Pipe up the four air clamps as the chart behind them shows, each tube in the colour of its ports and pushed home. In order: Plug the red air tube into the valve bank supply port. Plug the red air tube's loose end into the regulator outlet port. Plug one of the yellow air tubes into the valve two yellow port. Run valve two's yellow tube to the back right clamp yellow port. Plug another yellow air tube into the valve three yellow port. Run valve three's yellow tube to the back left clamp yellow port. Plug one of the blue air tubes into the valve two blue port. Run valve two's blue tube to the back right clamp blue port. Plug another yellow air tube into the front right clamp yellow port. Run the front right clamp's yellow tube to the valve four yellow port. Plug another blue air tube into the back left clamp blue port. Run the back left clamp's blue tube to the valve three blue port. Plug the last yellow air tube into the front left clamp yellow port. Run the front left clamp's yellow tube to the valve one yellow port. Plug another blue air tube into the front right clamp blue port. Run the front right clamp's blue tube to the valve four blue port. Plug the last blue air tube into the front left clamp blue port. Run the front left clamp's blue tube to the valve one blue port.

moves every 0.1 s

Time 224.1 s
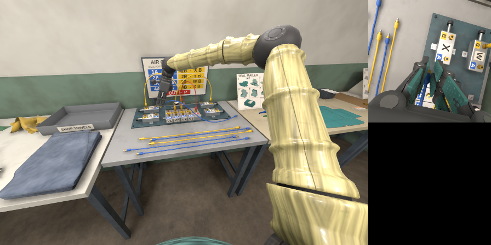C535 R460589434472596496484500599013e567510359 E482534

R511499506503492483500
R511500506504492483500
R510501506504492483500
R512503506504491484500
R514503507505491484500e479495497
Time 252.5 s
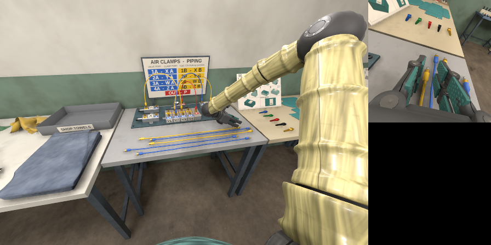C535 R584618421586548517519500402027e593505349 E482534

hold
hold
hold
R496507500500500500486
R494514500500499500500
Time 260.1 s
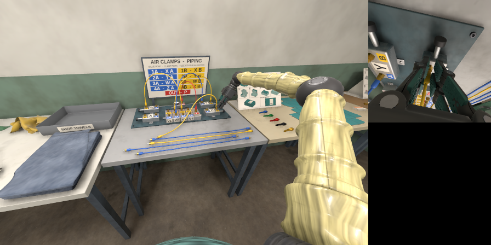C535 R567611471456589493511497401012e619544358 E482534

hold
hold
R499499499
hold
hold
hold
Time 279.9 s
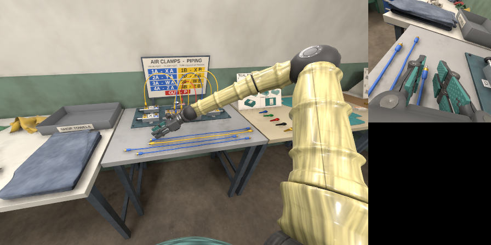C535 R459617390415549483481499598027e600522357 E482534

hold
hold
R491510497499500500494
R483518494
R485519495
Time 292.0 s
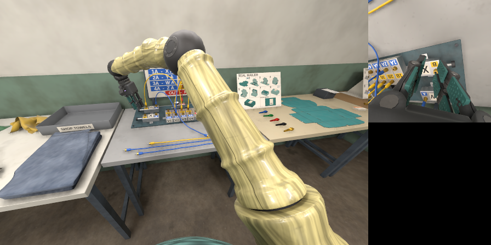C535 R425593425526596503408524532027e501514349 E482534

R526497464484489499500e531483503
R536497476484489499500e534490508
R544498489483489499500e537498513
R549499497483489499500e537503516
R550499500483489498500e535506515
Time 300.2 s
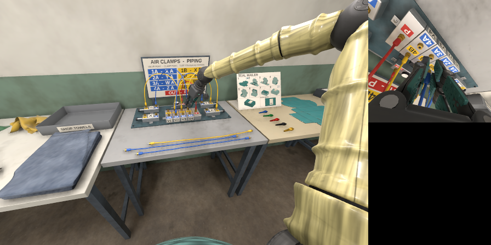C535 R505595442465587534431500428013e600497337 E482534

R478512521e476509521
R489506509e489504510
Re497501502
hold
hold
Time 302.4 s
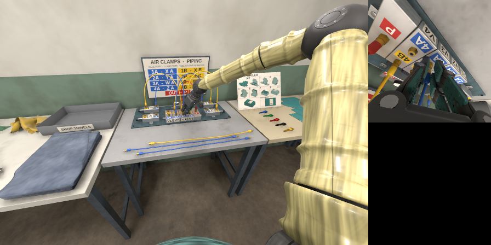C534 R500610445463586535431499428013e593503347 E482534

hold
hold
hold
R499506500
R498512501
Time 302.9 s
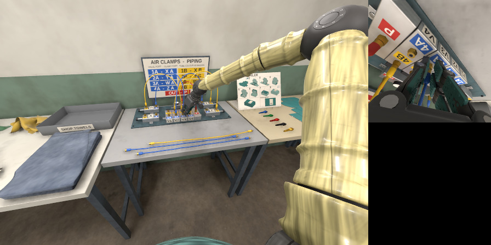C534 R500611445463586535431499428013e593503347 E482534

R498514501
R498514502
R500512500
R501512499
R500512500
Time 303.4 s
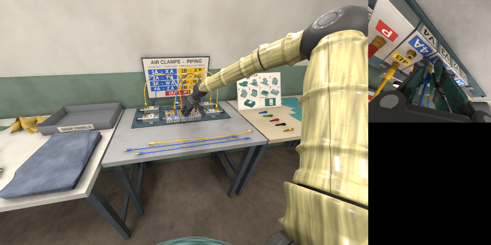C534 R500612445462585537431500428013e593503347 E482534

R499510501
R499505500
R500499500
R500498500
hold
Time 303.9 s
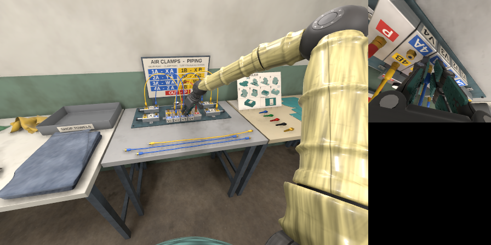C535 R500612444463586534431499428013e592503347 E482534

hold
R500498499500500500514
hold
hold
hold
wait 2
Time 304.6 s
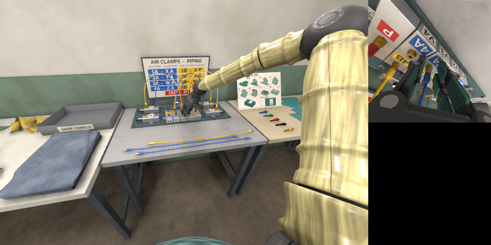C535 R500612444463586534431499428027e592503347 E482534

hold
R499501500
hold
hold
hold
R507487493
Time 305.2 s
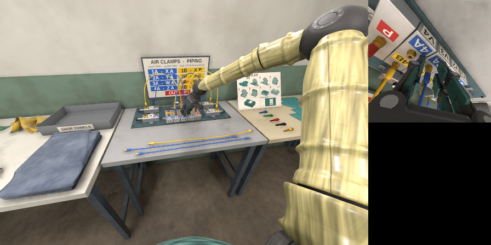C535 R500612444463586534431499428027e592503347 E482534

R515474484499501500500
R519465474497503501500
R518468470495505501500e526486471
R509479472491508502500e516490479
R499489475487511504500
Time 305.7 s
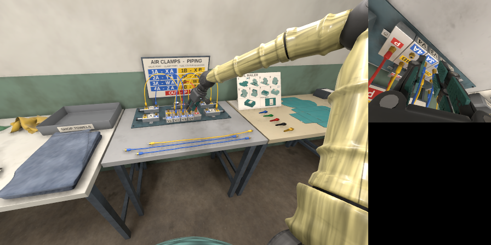C534 R508597432464588531425492434027e603496334 E482534

R491496477485512504500
R489497478485512504500
R490497479486512504500
R491497480486513504500
R491497480486513504500
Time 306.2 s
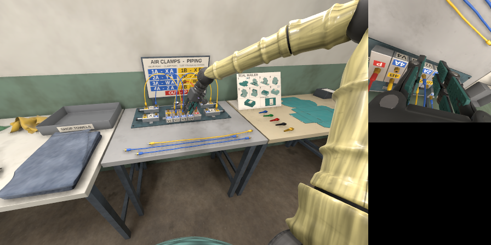C535 R504595420462591515414471458027e601492332 E482534

R490496480486512504500
R490496480486512505500
R491497480486512505500
R491498480486512504500
R490498482486512504500
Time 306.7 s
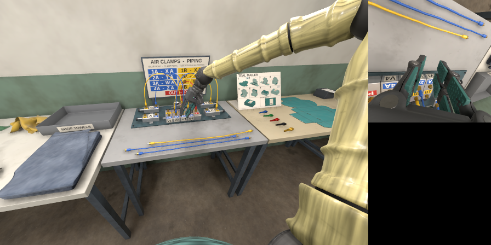C535 R499594409457590501410457489027e600491330 E482534

R488499483486512504500
R487501485486512504500
R485503488486512504500e500506508
R483504489486512505500e500508509
R483506490486512505500e498507509
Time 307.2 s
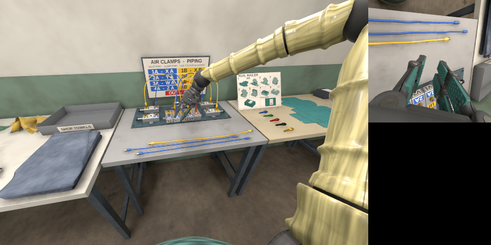C535 R492595401449585488415452522027e599492333 E482534

R482506489486513504500e497506509
R482505489487513504500e498506509
R483505490487512505500e499507508
R484506490486512505500e500509509
R484506490486512504500
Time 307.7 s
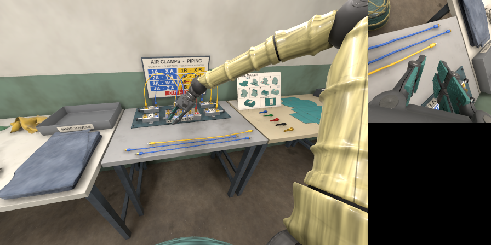C535 R482598395439577480428456554027e598496338 E482534

R484506490487512504500
R483506490487513505500
R483506491486513505500
R484506491486512505500
R484506491487512505500
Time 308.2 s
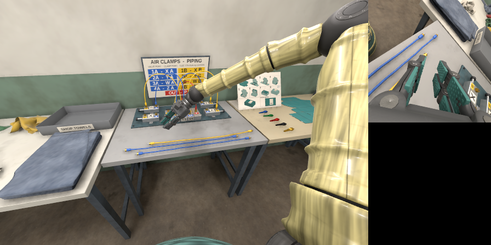C535 R473602390428566477447469579027e598501342 E482534

R485506490487513504500
R484507489486513504500
R484508490486512505500
R484513491487512505500
R484518493487512504500
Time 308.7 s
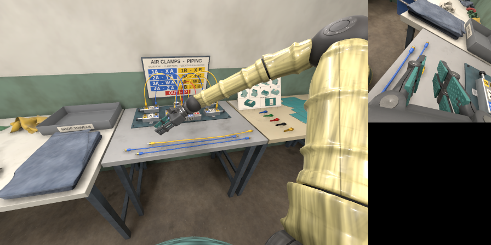C535 R465606385418554480469488594027e600509348 E482534

R485526494489510503500
R486529496492508503500
R492520499495505502500
hold
hold
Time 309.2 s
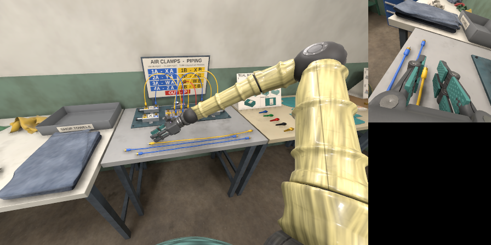C535 R459617383414549483481501598027e601520356 E482534

hold
R491509496501498501494
R483517492501497501500
R485517494
R493511497
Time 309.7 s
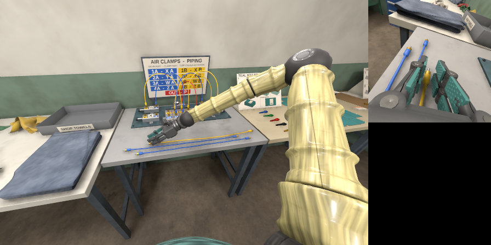C535 R454622380414548481479500598021e598525360 E482534

R498505499
hold
hold
R500501500500500500490
R500501500500500500490
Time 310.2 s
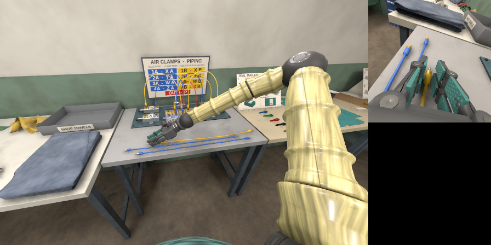C534 R454623380414548481479500598015e597527361 E482534

R499501500500500500485
hold
R499499500
R495489502500500499500
R489478504501500498500
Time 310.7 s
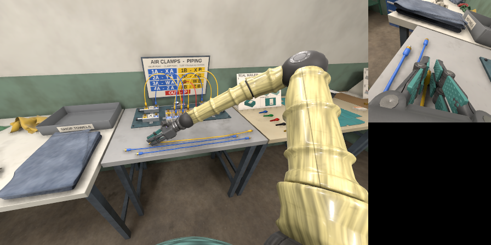C535 R453622381414548481479500598013e596525360 E482534

R475474508501500496500
R461476513501500494500
R453479517502500492500e437465495
R453481517502500492500e435469492
R453480517502501493500
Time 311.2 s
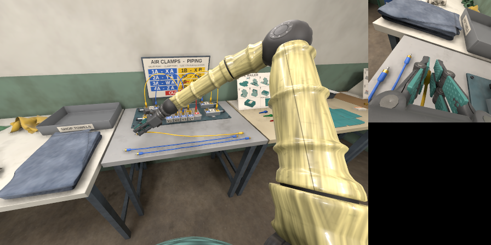C535 R433609388421558482478500597012e568507356 E482534

R452481517502501493500
R451481517502500493500
R452481517502500492500
R452482518502501492500
R454481517503501492500
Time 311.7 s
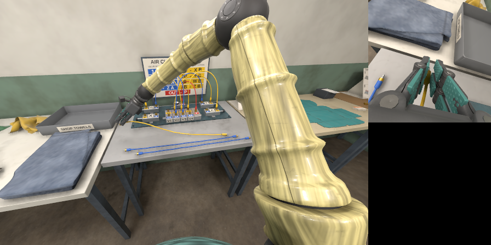C535 R407599397430570484478501597012e531496347 E482534

R463479518503500489500
R474477518503500486500
R490479515504501483500
R504483513505501482500
R510489511504500482500
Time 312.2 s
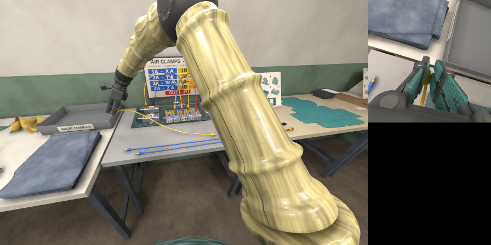C535 R396588405452587489478500598012e501493331 E482534

R510496509504500481500
R510501509504500481500e473509491
R510502509504500481500e484512502
R514503512504500481500e488515508
R515504515504499481500e489518512
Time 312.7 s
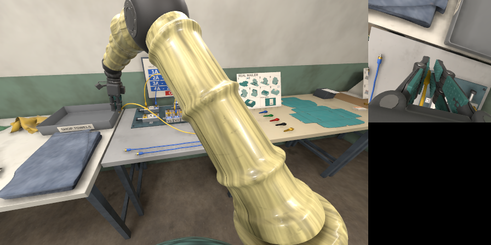C535 R401588411484599496478500598012e488498327 E482534

R515504522504498481500e490525518
R518504530504498481500e490532524
R522505537504498481500e489537525
R524506539504498482500e484539522
R525508537504497481500e486541521
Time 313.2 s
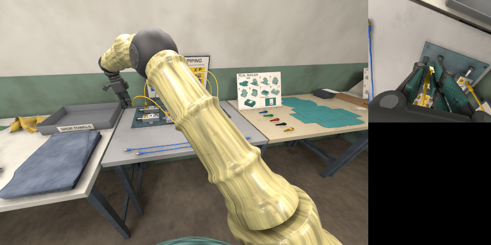C535 R411589427519598504475501597012e482516338 E482534

R525511534505497481500e487541519
R526517532505498482500
R523519527505498483500
R514513516503499489500
R505506505
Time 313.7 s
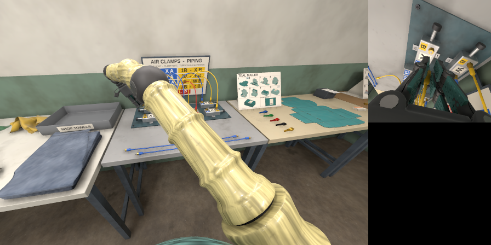C535 R422596442546588512472501596013e475535345 E482534

hold
hold
hold
hold
R501500500
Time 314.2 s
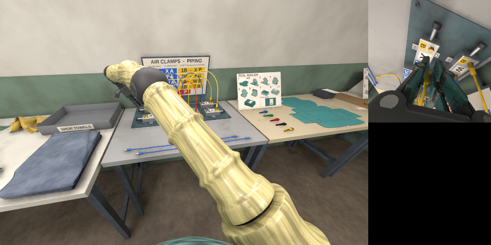C535 R422597442546588513472501596012e475535345 E482534

hold
hold
hold
R499515497501500500500
R497529495502500500500e501499501
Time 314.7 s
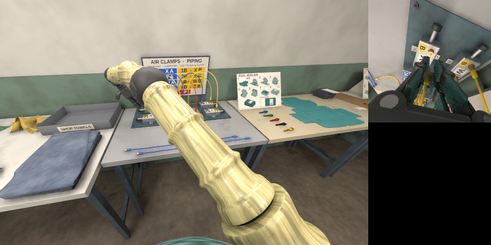C534 R422601442546588513472500596012e475535345 E482534

R497530496e504502505
R499522498e503504505
R500514499e501503502
R499509499e501503501
R499506499
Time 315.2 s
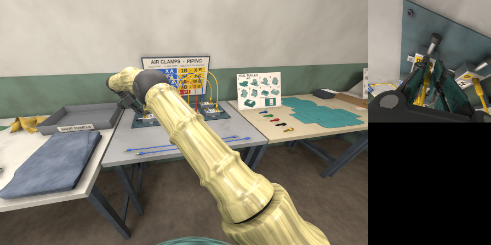C535 R421611441546588514472499596012e476537347 E482534

R500505500
R500503500500500500500
hold
hold
R501508500
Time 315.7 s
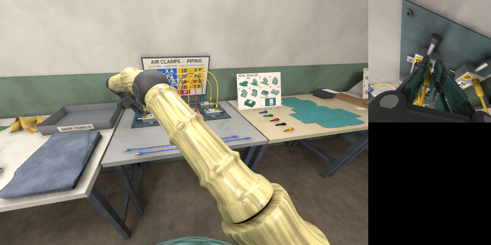C534 R421611441546587515472499596012e476537347 E482534

R502513500
R503514500
R502516500
R500516500
R499513500
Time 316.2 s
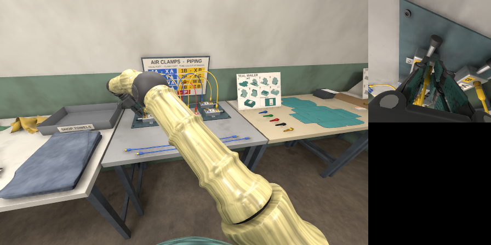C534 R421614441548587516472498596013e475538347 E482534

hold
R501510500
R501505500
R500499500
R500498500
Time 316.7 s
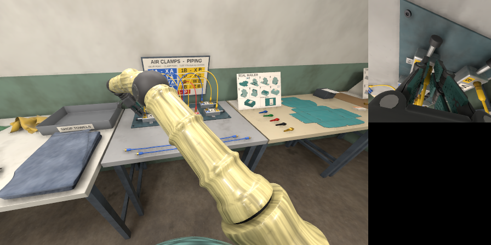C535 R421613441546587514472499596012e475538346 E482534

hold
hold
R499498499500500500514
hold
hold
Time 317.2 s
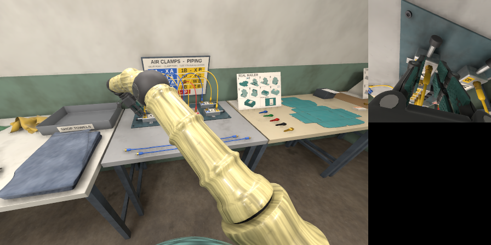C535 R421613441546588514472499596027e475537347 E482534

hold
hold
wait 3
R498495497500492500500e510485498
R495489493500484500500e514472495
R494484490500481500500e512467490
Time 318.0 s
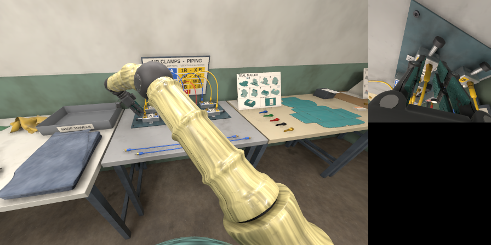C535 R420610439543588521458499591027e478532346 E482534

R493485489500480500500
R491484486500481500500
R489481480499481500500
R485479474497481501500
R482479470495482501500
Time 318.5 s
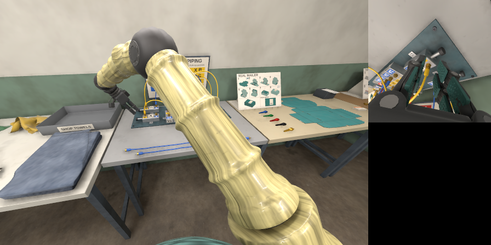C534 R414600428533588534428501569027e483513337 E482534

R484482469491485500500e511483494
R489487469487487499500e514491502
R506492474485488499500e522489507
R524494477484489499500e532485510
R538495481483490499500e542484513
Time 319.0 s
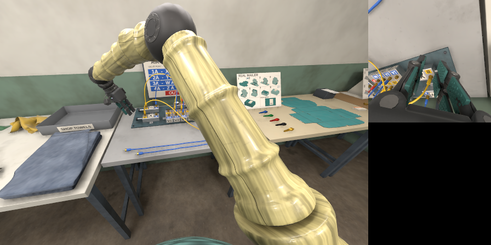C534 R417594413528594519413516547027e493504337 E482534

R546497483483490498500e542483510
R548498484483489498500e542485509
R548497484484489499500e544489511
R548497485484489499500e545492512
R548498485483489498500e544496513
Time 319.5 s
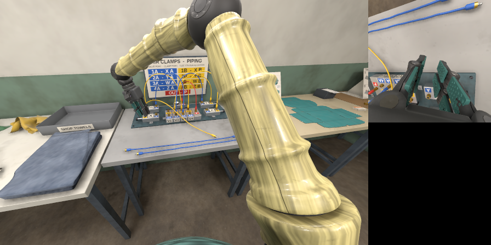C535 R442592404529596498406529520027e517496342 E482534

R548498485483490497500e542499513
R548498485484490498500e541500511
R548498485484489498500e541502510
R548498486483489498500
R548500489483489498500
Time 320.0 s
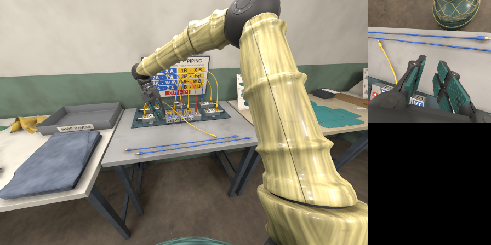C535 R468591397535591477406534491027e540495347 E482534

R549503492484489498500e535509511
R549506497484489497500e533514514
R548509503484489497500
R548511507483489498500
R548512508483489498500e524520515
